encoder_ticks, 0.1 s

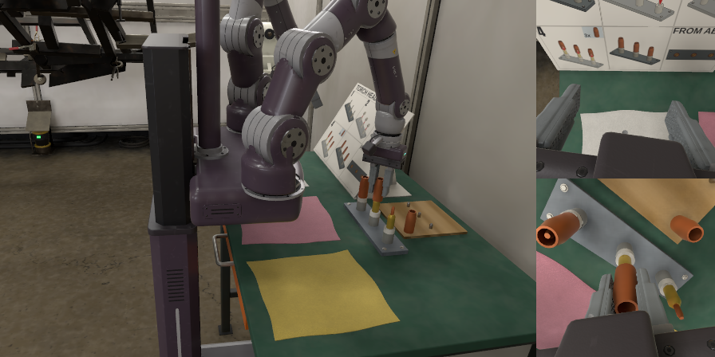R joints -27 23 19 110 0 28 -22, 371 -28 938, -1 -1 -100, 76 -65 0, 25. L joints 53 -19 26 129 43 32 -96, 295 367 1077, 47 3 -88, -12 -99 -9, 94. Torso joints 719. Base. Camera -97 -981 1414, 17 90 -41, 99 -16 4
1736,2310,2259,3305,2043,2372,1801,25,2650,1833,2342,3520,2535,2410,960,94,719,0,0,2048

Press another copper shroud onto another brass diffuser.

1736,2317,2264,3303,2043,2362,1801,0,2650,1833,2342,3520,2535,2410,960,94,719,0,0,2048
